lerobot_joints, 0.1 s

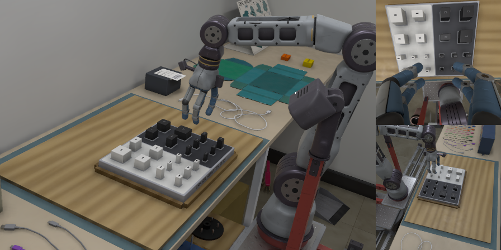R joints -13 -16 117 -1 75 104, 631 71 202, 9 0 -100, -1 -100 0, 60, tips 18 -38 147, 18 37 147, -18 38 147, -18 -37 147. Torso joints 243. Base. Camera 108 1214 789, 39 -81 -45, -87 -48 11
{"j1.pos": -13.5, "j2.pos": -16.0, "j3.pos": 116.6, "j4.pos": -1.0, "j5.pos": 74.5, "j6.pos": 104.4, "grip.pos": 47, "thumb_x.pos": 18.3, "thumb_y.pos": -38.2, "thumb_z.pos": 146.8, "index_x.pos": 18.4, "index_y.pos": 37.5, "index_z.pos": 146.9, "middle_x.pos": -18.4, "middle_y.pos": 37.9, "middle_z.pos": 146.9, "ring_x.pos": -18.4, "ring_y.pos": -37.4, "ring_z.pos": 146.6, "t1.pos": 243.0, "forward.pos": 0.0, "left.pos": 0.0, "turn_left.pos": 0.0}

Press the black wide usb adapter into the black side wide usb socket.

{"done": true}
